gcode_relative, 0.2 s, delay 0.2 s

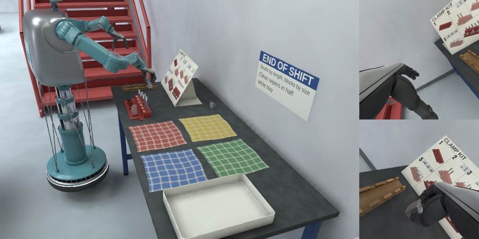R 524 -260 85, 0 0 -100, 100 -5 0, 20, tips 15 29 124, 21 63 125, 4 64 124. L 474 98 249, 0 0 -100, -100 0 0, 96, tips 15 12 123, 21 -106 124, 4 -106 125. Base. Camera -324 -1927 834, 49 72 -49, 84 -55 2

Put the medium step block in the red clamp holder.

T1 G91 G1 X-8.4 Y1.8 Z5.8 A-0.1 B-0.1 C6.6 S5.1
